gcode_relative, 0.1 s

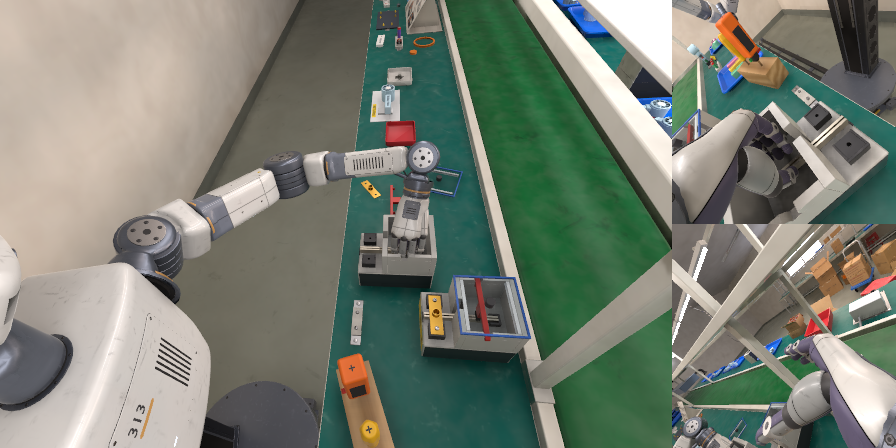R 555 -171 387, 20 97 -16, 98 -19 7, 96, tips 15 -12 123, 21 106 124, 4 106 125, -13 107 122, -28 104 102. L 542 323 107, -4 3 -100, 41 91 1, 17, tips 16 -31 124, 21 -63 125, 4 -63 125, -13 -64 122, -28 -66 109. Camera 419 -144 774, -3 65 -76, 99 -10 -12

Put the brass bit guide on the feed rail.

T2 G91 G1 X0.1 Y0.0 Z17.2 A0.0 B0.0 C0.0 S17.5
